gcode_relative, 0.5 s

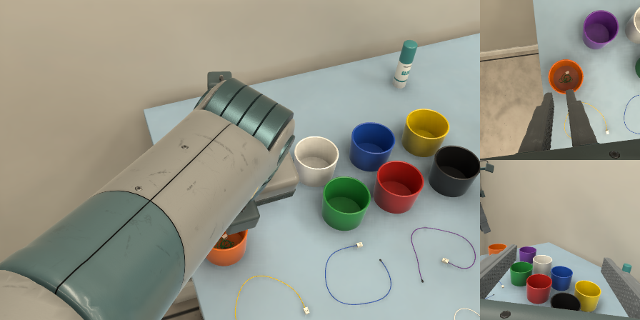R 586 -29 190, 65 76 -7, 76 -65 -3, 128. L 585 401 127, 30 4 -95, 9 -100 -1, 20. Camera 230 457 681, 63 -14 -77, -24 -97 -1

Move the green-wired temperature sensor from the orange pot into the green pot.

T1 G91 G1 X-0.1 Y0.0 Z0.0
T2 G91 G1 X7.2 Y-7.9 Z-11.3 A-0.3 B4.6 C0.1 S19.6
